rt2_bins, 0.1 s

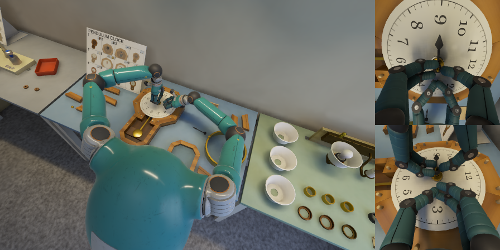R 541 198 63, 5 77 -64, 100 -6 0, 0, tips 0 -6 145, 12 6 146, -12 3 145. L 543 249 64, 1 0 -100, 100 -7 1, 6, tips 0 14 129, 12 -6 130, -12 -11 131. Base. Camera -109 -154 907, 55 16 -82, 38 -92 7

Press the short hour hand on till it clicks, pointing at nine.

0 128 128 128 128 128 128 255 128 128 128 128 128 128 128 128 128 128 128 127 128 128 128 255 128 128 128 128 128 128 128 128 128 128 128 128
